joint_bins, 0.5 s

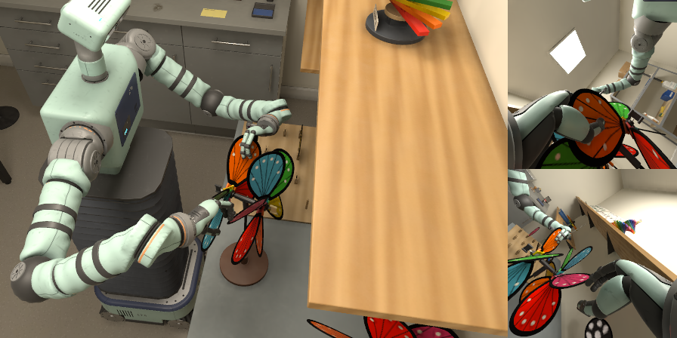R joints 5 83 31 103 146 -79 -21, 416 -392 1248, 41 25 -88, 48 76 44, 26, tips 13 20 104, 20 59 106, 5 58 105. L joints 53 7 -19 77 139 -84 -50, 442 -113 1157, -16 -86 -49, 30 43 -85, 0, tips 22 -37 99, 19 -50 102, 5 -39 96. Torso joints 312. Base. Camera 507 -881 1994, -4 66 -75, 99 10 3

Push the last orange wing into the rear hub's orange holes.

128 128 128 128 128 128 128 81 128 128 128 128 128 128 128 128 128 131 156 141 139 149 117 149 0 121 148 152 129 119 134 128 119 136 128 128 128 128
